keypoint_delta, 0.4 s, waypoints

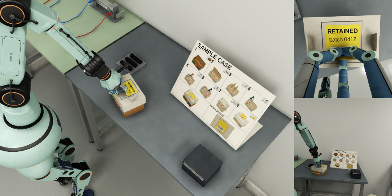R -131 1100 868, 37 91 20, -1 21 -98, 2, tips 0 -9 145, 8 3 145, -8 5 146. Base. Camera 1217, -1 80 60, 100 1 0

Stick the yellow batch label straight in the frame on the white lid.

R501499501501496515500503486t500492501i507505501m492504501 B500500500
